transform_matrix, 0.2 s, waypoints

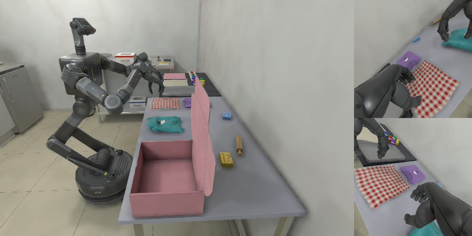R 507 -62 182, -1 11 -99, 89 45 4, 46, tips 15 16 124, 21 77 125, 4 77 125, -13 78 122, -28 80 109. L 488 168 184, 1 -10 -99, -95 29 -4, 46, tips 15 -17 124, 20 -77 125, 4 -77 125, -12 -78 121, -27 -80 109. Base. Camera 607 -1361 635, 4 89 -46, 100 -4 0
right matrix: -0.452 0.892 -0.011 0.507 0.886 0.450 0.109 -0.062 0.102 0.039 -0.994 0.182; gripper: 0.046; thumb: 0.015 0.016 0.124; index: 0.021 0.077 0.125; middle: 0.004 0.077 0.125; ring: -0.013 0.078 0.122; little: -0.028 0.080 0.109
left matrix: -0.297 -0.955 0.008 0.488 -0.950 0.294 -0.105 0.168 0.098 -0.039 -0.994 0.184; gripper: 0.046; thumb: 0.015 -0.017 0.124; index: 0.020 -0.077 0.125; middle: 0.004 -0.077 0.125; ring: -0.012 -0.078 0.121; little: -0.027 -0.080 0.109
base: 0.000 0.000 0.000

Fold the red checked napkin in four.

right matrix: -0.453 0.891 -0.010 0.506 0.886 0.452 0.107 -0.059 0.099 0.040 -0.994 0.183; thumb: 0.015 0.017 0.124; index: 0.022 0.077 0.125
left matrix: -0.295 -0.955 0.009 0.488 -0.950 0.293 -0.107 0.171 0.099 -0.040 -0.994 0.184; middle: 0.004 -0.078 0.125; ring: -0.013 -0.077 0.122; little: -0.027 -0.079 0.109
